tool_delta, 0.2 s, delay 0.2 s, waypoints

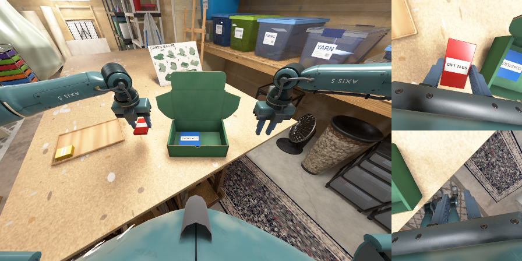R 260 346 366, 1 100 -1, 100 -1 -1, 28. L -216 340 398, -2 98 21, 100 0 9, 49. Base. Head 0 43. Camera 470, 0 68 73, 100 0 0

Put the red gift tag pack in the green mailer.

R500499500 L502617500498499506496 B500500499 E500497
